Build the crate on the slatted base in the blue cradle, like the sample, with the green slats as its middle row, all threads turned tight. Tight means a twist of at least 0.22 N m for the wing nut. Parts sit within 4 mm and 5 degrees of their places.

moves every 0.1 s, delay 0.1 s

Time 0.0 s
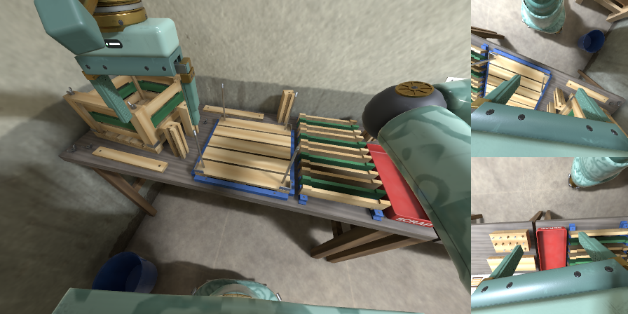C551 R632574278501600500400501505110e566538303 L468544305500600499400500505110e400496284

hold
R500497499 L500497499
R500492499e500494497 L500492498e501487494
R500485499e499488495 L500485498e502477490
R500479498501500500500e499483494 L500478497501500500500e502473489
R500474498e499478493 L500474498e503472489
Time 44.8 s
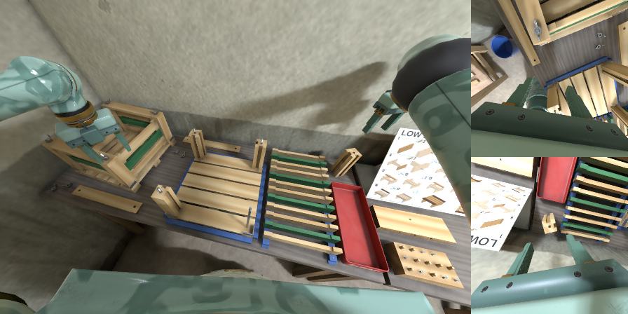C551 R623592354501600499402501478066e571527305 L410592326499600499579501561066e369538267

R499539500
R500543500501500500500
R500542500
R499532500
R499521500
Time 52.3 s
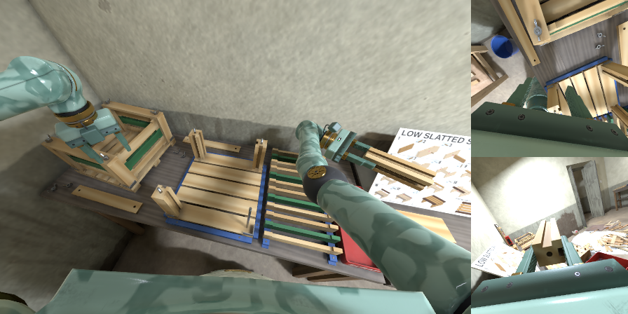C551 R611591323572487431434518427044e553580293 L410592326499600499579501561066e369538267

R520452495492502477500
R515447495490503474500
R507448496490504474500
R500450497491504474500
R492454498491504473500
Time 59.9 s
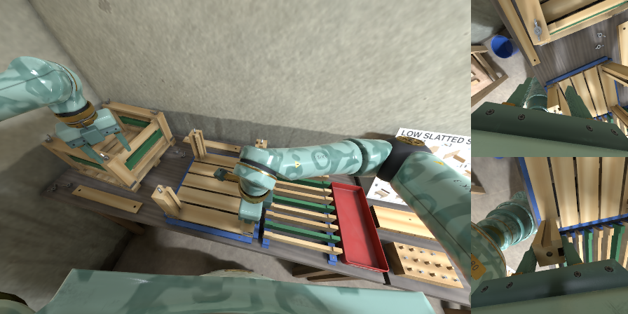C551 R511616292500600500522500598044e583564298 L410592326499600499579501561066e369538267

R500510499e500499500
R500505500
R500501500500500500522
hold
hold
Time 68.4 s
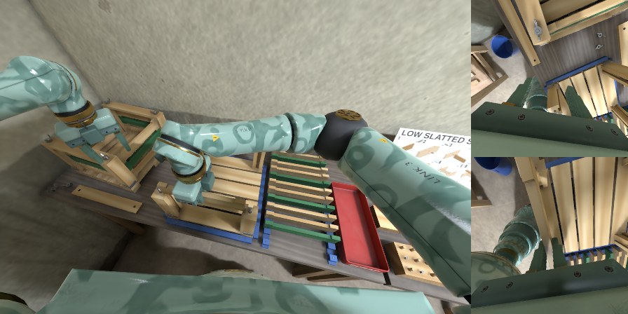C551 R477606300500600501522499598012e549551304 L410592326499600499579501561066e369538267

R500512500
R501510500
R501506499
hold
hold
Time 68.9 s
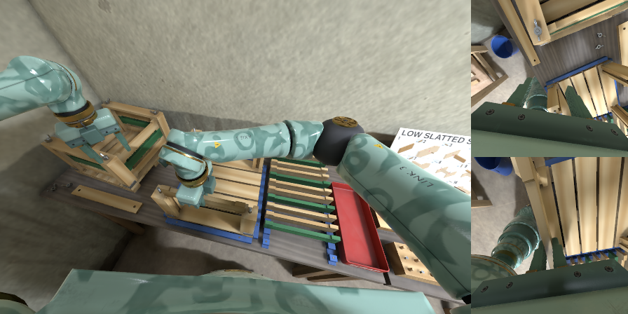C551 R477611300499600500522500598012e549554304 L410592326499600499579501561066e369538267

hold
R500508500
R500518500
R500525500
R500530500
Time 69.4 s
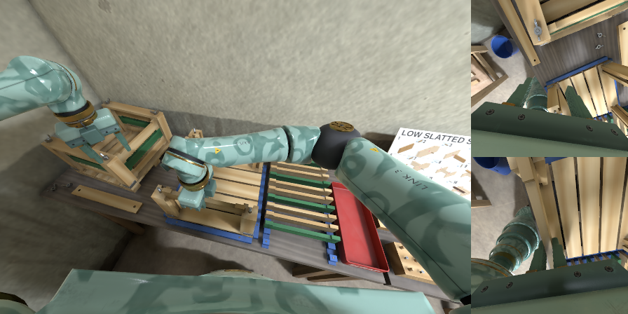C551 R477618300500600500522500598012e549558303 L410592326499600499579501561066e369538267

R500533499
R500534499e499523491
R500533500e498523491
R500532500
R500529500
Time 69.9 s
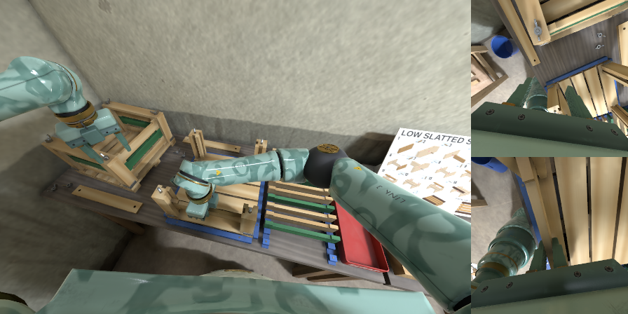C551 R477637300500600500522500598012e548570298 L410592326499600499579501561066e369538267

R500525500
R500518499
R500512499
R500505500
R500501499500500500514
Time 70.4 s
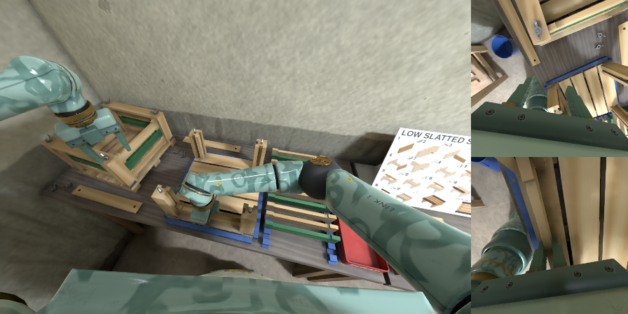C551 R477646300500600500522500598012e547574296 L410592326499600499579501561066e369538267

hold
hold
R501499500
hold
hold
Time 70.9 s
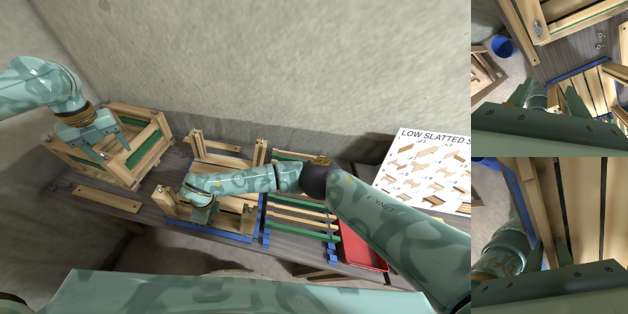C551 R477646300500600500522500598026e547575296 L410592326499600499579501561066e369538267

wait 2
R500491500
R501481500
R505469499
R512460498500500500497
R522457497e523478512
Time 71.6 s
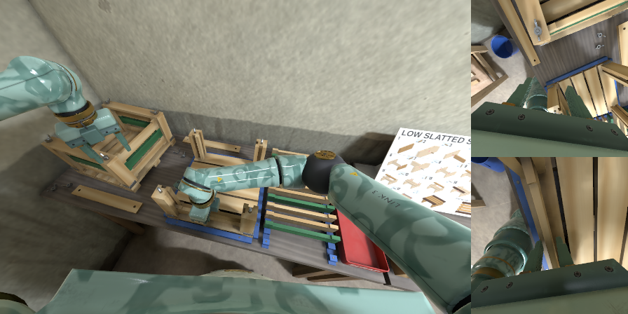C551 R478636300499600501522500598026e551567300 L410592326499600499579501561066e369538267

R530458495e530478510
R535459495e533476509
R535460495e533477506
R535461495
R537461495
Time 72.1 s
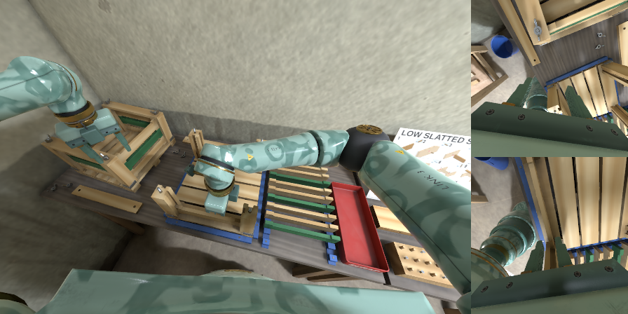C551 R495613297499600501522500598023e569555304 L410592326499600499579501561066e369538267

R541471494
R545481493
R546498493
R546512493
R543525493
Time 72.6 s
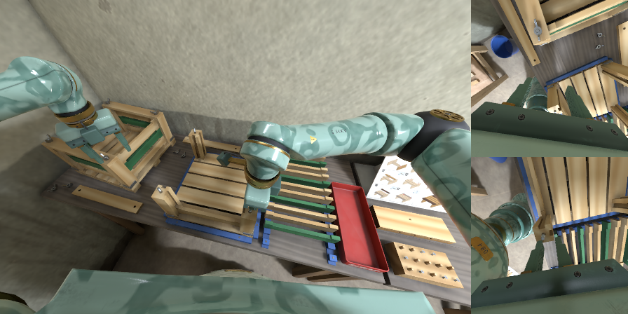C551 R518604294499600501522500597023e593550298 L410592326499600499579501561066e369538267

R540533494500500499500
R538536494
R537537494
R537538493
R536536494
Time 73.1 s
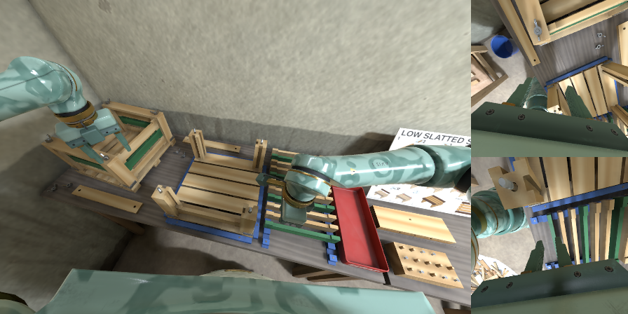C551 R540623291499600500522500598023e613557283 L410592326499600499579501561066e369538267

R535535495
R533533495
R525524496
R516515497
R508508499
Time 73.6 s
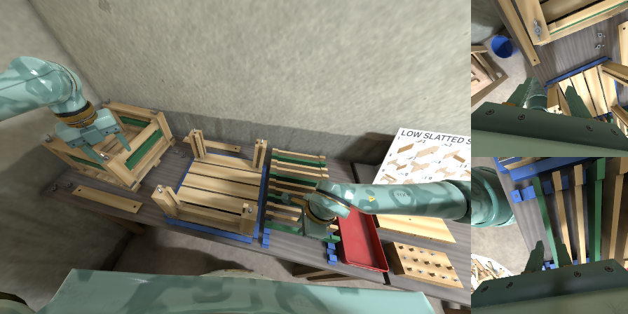C551 R557639288500600500522500598023e623560270 L410592326499600499579501561066e369538267

hold
hold
hold
R499506499
R499514499
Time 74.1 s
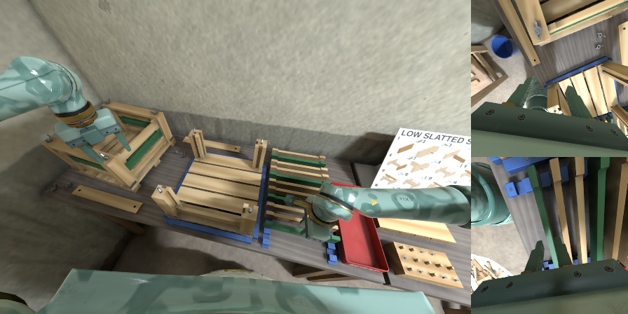C551 R558642288500600501522499598023e623561270 L410592326499600499579501561066e369538267

R499521500
R500523500
R500520499
R500513500
R500506500
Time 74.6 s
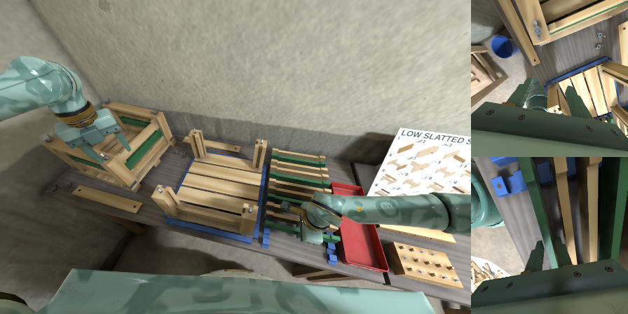C551 R558652288500600500522500598023e620567270 L410592326499600499579501561066e369538267

R500502500
hold
hold
R500499500500500500477
hold
hold
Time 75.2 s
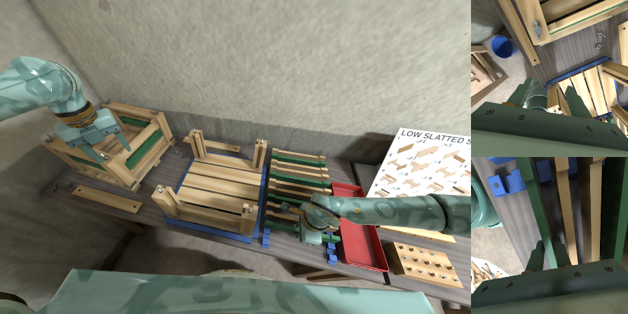C551 R558653288500600500522500598012e620567270 L410592326499600499579501561066e369538267

hold
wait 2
R500492499
R500482499
R500469500
R500458500
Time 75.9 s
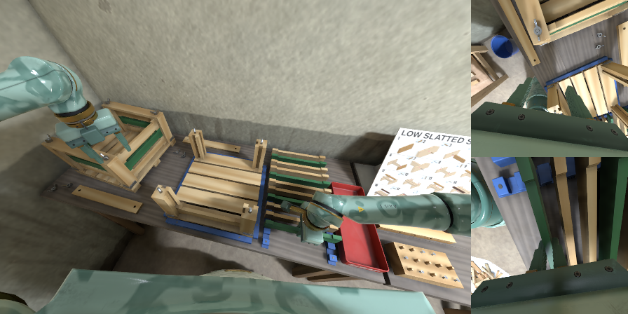C551 R558648288500600501522499598012e622563269 L410592326499600499579501561066e369538267

R498453501
R495451502
R491451507
R487451511
R485452512
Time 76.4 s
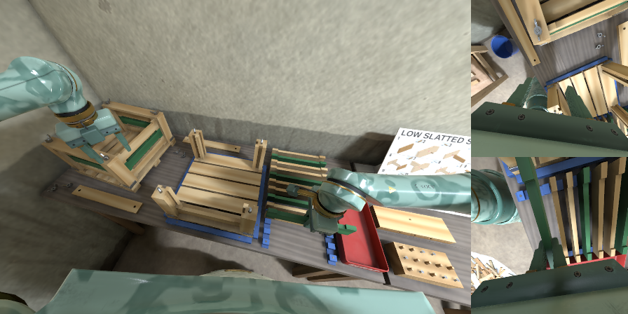C551 R555621290500600501522499597012e623551274 L410592326499600499579501561066e369538267

R483454509
R475459503
R466466497
R458478496
R452488498
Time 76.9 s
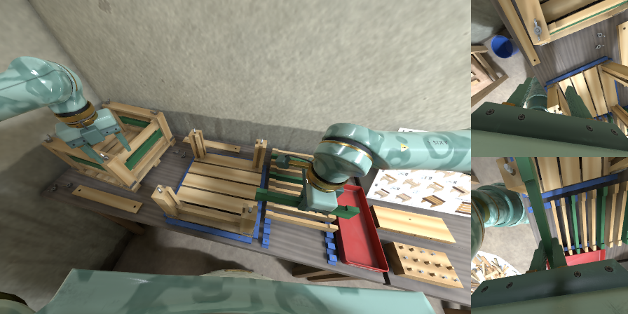C551 R540599292500600501522499597012e610543289 L410592326499600499579501561066e369538267

R450495502
R449498505
R450499507
R449500507
R449500507
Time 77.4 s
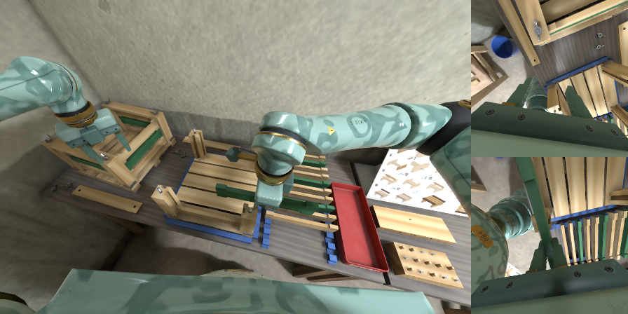C551 R513597295500600500522500597012e581544303 L410592326499600499579501561066e369538267

R450500507
R449499508e450503505
R450500508e452504502
R456504506
R464507505
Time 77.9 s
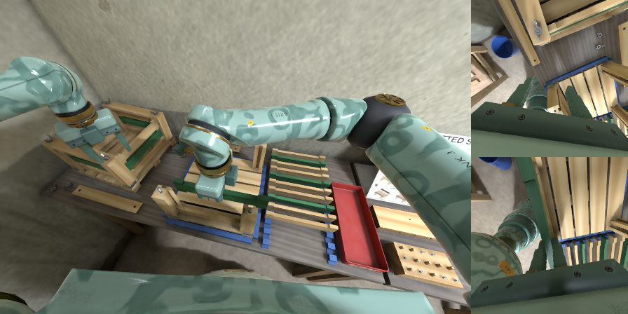C551 R485597298500600500522500597012e555544306 L410592326499600499579501561066e369538267

R478513504
R491519503
R498516502
R500509501
hold
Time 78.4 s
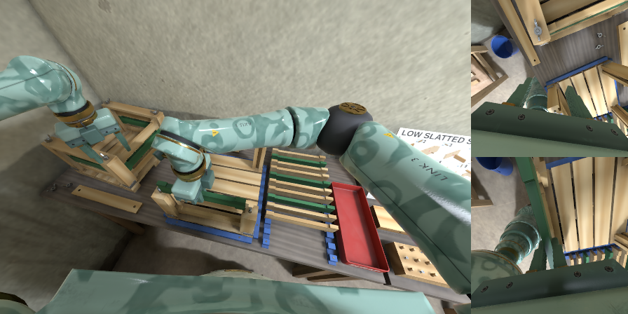C551 R477605300500600501522500598012e549548304 L410591326499600499579501561066e369538267

hold
hold
hold
hold
R500505500
R500510500
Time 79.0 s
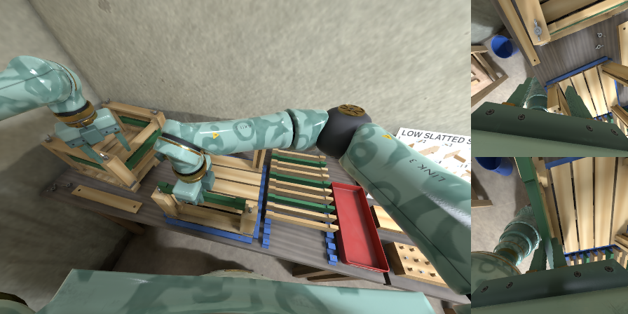C551 R477606300500600501522499598012e549549304 L410591326499600499579501561066e369538267

R501512499
R501510499
R500506499
hold
hold
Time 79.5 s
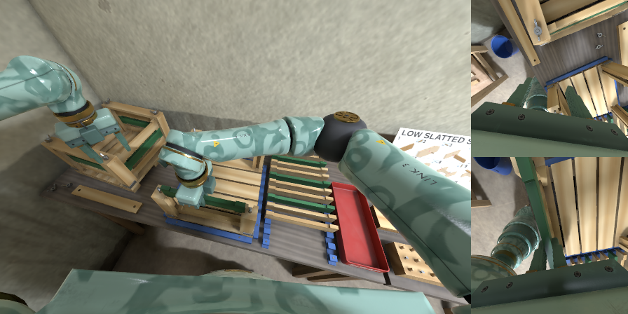C551 R477611300500600501522499598012e549552304 L410591326499600499579501561066e369538267

hold
R501506500
R500514500
R500521500
R500526500
R500528499e500521494
